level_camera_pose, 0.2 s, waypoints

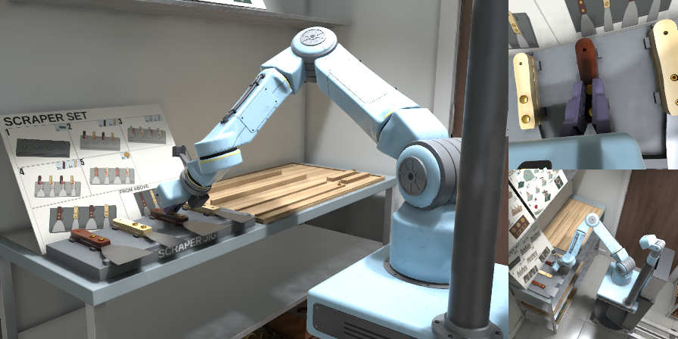R -176 305 1069, -54 71 45, 65 1 76, 10. Base. Camera 363, 0 20 98, 100 0 0
R456576517446571545565501576010 B500500500

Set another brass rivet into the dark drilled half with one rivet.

R456576517446571545564501576021
